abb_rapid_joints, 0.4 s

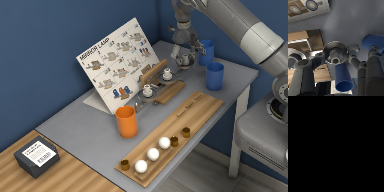R joints -11 53 -41 84 19 66 36, 669 -174 109, 0 -3 -100, -4 -100 3, 39, tips 0 -33 175, 30 108 170, 0 30 177, -30 99 175. Torso joints 815. Base. Camera -240 796 948, 62 -48 -62, -66 -74 -9
MoveAbsJ [-11.2,52.8,-41.1,84.3,18.8,66.3,35.5], vmax, fine, tool0;
g_MoveTo 39.1;
Set_thumb [0.0,-32.7,174.9];
Set_index [30.3,107.8,170.5];
Set_middle [0.0,29.8,177.4];
Set_ring [-30.3,98.7,175.2];
Set_torso [815.0];
Set_base [0.0,0.0,0.0];

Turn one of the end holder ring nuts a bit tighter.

MoveAbsJ [-10.9,52.6,-40.7,84.5,18.6,66.0,34.3], vmax, fine, tool0;
g_MoveTo 39.9;
Set_thumb [0.0,-34.2,175.5];
Set_index [30.3,115.9,163.9];
Set_middle [0.0,29.1,177.1];
Set_ring [-30.3,111.6,166.3];
Set_base [-0.1,0.0,0.0];
